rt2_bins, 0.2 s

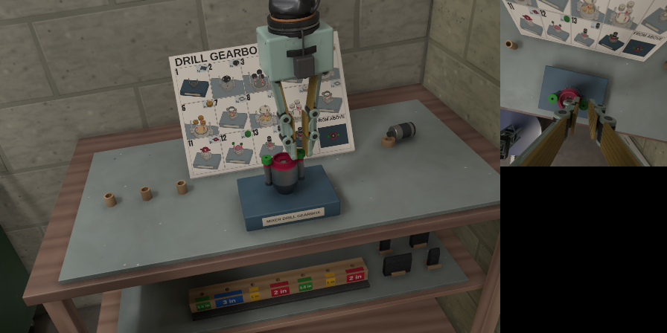R 584 -525 159, 0 0 -100, 8 -100 0, 19. Camera -162 -364 637, 82 -6 -56, -15 -98 -11

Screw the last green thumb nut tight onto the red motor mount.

0 128 128 128 128 128 67 241
